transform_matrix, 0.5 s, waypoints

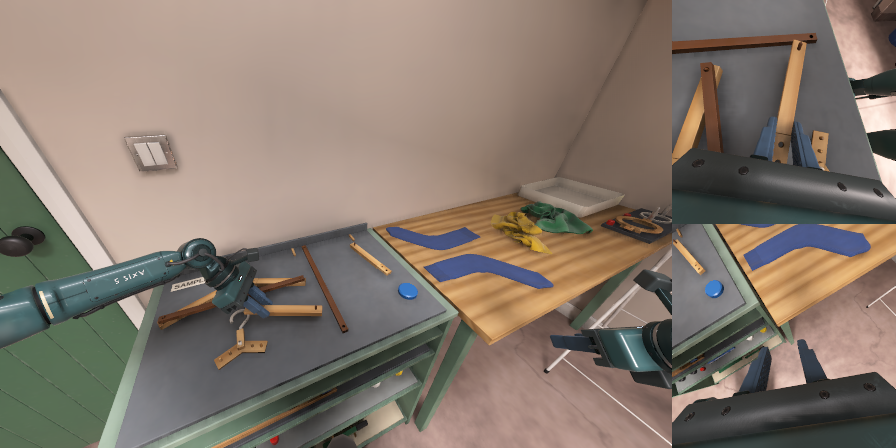R 362 -412 152, 57 5 -82, 8 -100 0, 38. L 487 189 64, 2 -56 -83, -100 -3 0, 21. Base. Camera 119 2 536, 85 2 -52, 2 -100 0
right matrix: 0.814 0.083 0.575 0.362 0.065 -0.997 0.051 -0.412 0.577 -0.004 -0.817 0.152; gripper: 0.038
left matrix: 0.028 -0.999 0.018 0.487 -0.827 -0.034 -0.561 0.189 0.561 0.000 -0.828 0.064; gripper: 0.021
base: 0.000 0.000 0.000

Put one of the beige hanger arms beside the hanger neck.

right matrix: 0.814 0.083 0.575 0.361 0.065 -0.997 0.051 -0.412 0.577 -0.004 -0.817 0.152
left matrix: 0.019 -1.000 0.025 0.431 -0.821 -0.030 -0.571 0.171 0.571 -0.010 -0.821 0.059; gripper: 0.000
